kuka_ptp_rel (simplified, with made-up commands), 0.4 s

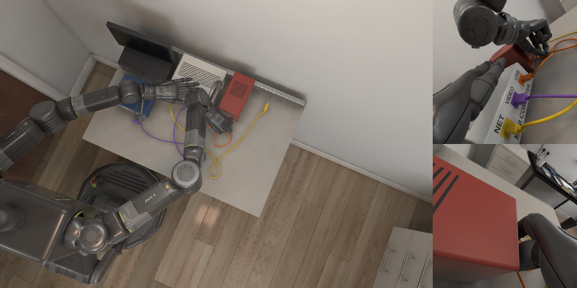R joints 82 39 -99 58 -122 98 -47, 548 -459 22, 3 -9 -100, -34 -94 7, 0, tips 12 46 121, 23 48 124, 6 54 125, -10 43 55, -22 42 50. L joints 67 -11 -70 47 69 -29 -21, 583 -249 68, 26 -34 -91, -38 83 -42, 29, tips 55 -104 75, 26 -143 97, 4 -153 102, -18 -145 97, -40 -123 85. Torso joints 314. Base. Camera 271 -523 1363, 14 5 -99, 34 -94 0

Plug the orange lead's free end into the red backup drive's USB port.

R: PTP_REL {A1 -0.50, A2 -0.71, A3 0.01, A4 -1.70, A5 0.19, A6 -0.48, A7 -0.32}
R: SET_thumb({thumb_x 0.2, thumb_y 1.0, thumb_z -0.8})
R: SET_index({index_x 0.0, index_y -1.0, index_z 0.2})
R: SET_middle({middle_x 0.4, middle_y -1.3, middle_z -0.5})
L: PTP_REL {A1 0.07, A2 -0.44, A3 0.13, A4 -0.85, A5 0.52, A6 0.02, A7 -0.74}
L: GRIP(29.6)
